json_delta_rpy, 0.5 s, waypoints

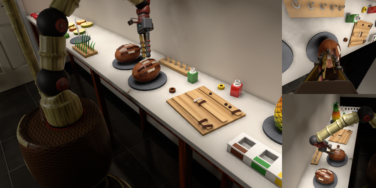R 532 148 984, -24 -51 -83, 15 -86 49, 18. Base. Camera 48 -921 1510, 30 77 -55, 90 -43 -11

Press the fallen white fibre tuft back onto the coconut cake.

{"arm": {"position": {"x": -70.9, "y": -32.7, "z": 30.0}, "rotation": {"roll": 9.9, "pitch": -2.2, "yaw": 9.5}, "grip": 0.19}}
